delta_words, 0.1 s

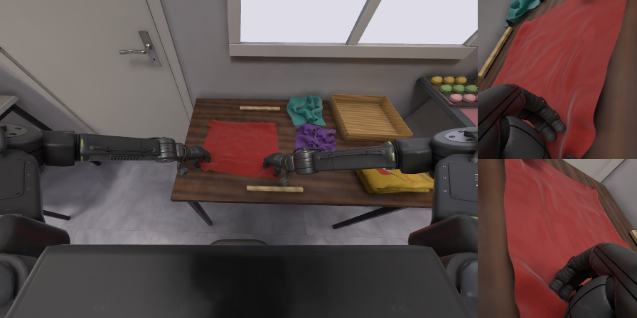R 134 596 315, 0 100 0, -65 0 76, 35, tips 13 15 105, 18 61 105, 3 63 105, -10 62 103, -23 64 92. L -157 596 348, -1 100 0, -76 -1 -66, 25, tips 13 -23 103, 18 -61 105, 3 -60 105, -10 -58 102, -23 -60 92. Base. Head 0 58. Camera 1368, 0 85 53, 100 0 0

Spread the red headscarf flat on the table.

R left 1 down 4 away 2 tipaway 0 close 20t500511500i500490500m500489500r500494499l500490500 L right 1 down 4 away 1 tipaway 0 close 18t501488497i500509499m500506499r500503500l500503500 B500500500 E500500
